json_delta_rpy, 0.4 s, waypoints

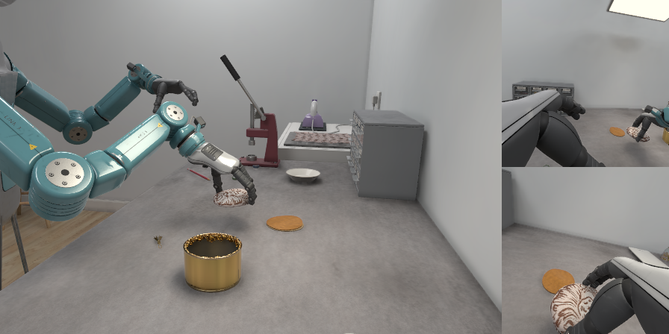R 631 -282 841, 38 16 -91, 50 -87 5, 84, tips 16 -4 125, 21 92 126, 4 99 125. L 580 105 1012, -12 -79 -61, -90 34 -27, 96, tips 15 12 123, 21 -106 124, 4 -106 125. Camera 317 -1096 1120, 39 89 -24, 92 -39 2

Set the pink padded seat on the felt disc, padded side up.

{"right": {"position": {"x": 77.4, "y": -37.7, "z": -10.0}, "rotation": {"roll": 0.0, "pitch": -0.8, "yaw": -7.7}, "grip": 0.72, "thumb": {"thumb_x": -0.9, "thumb_y": 5.1, "thumb_z": 0.9}, "index": {"index_x": 0.0, "index_y": -1.0, "index_z": 0.0}, "middle": {"middle_x": 0.0, "middle_y": -5.2, "middle_z": 0.0}}, "left": {"position": {"x": -0.3, "y": 0.0, "z": -0.9}, "rotation": {"roll": -0.1, "pitch": -0.1, "yaw": 0.1}}}
